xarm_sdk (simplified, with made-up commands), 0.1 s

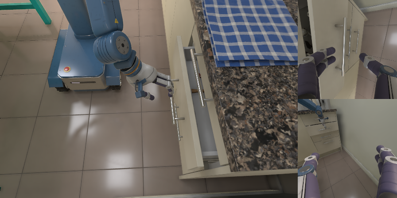R 603 -330 197, 46 85 -24, 88 -48 -1, 126, tips 0 -75 146, 12 74 147, -12 74 147. L 675 501 87, 12 54 -83, 1 -84 -54, 54, tips 0 36 145, 12 -35 147, -12 -35 147. Camera 948 457 602, -44 1 -90, 3 100 -1
right.set_servo_cartesian([603.4, -329.9, 196.7, -177.5, -75.9, 59.1])
right.set_gripper_position(850)
right.move_thumb(0.0, -74.9, 145.6)
right.move_index(11.5, 73.6, 146.7)
right.move_middle(-11.5, 73.6, 146.7)
left.set_servo_cartesian([675.2, 501.1, 86.9, -147.1, -6.3, -3.3])
left.set_gripper_position(366)
left.move_thumb(0.0, 36.3, 145.4)
left.move_index(11.5, -35.1, 146.6)
left.move_middle(-11.5, -35.1, 146.6)

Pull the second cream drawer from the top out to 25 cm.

right.set_servo_cartesian([603.3, -329.6, 196.6, -177.6, -75.9, 59.1])
left.set_servo_cartesian([671.7, 519.8, 66.5, -149.6, -6.6, -3.4])
left.set_gripper_position(308)
left.move_thumb(0.0, 31.4, 145.4)
left.move_index(11.5, -30.2, 146.6)
left.move_middle(-11.5, -30.2, 146.6)
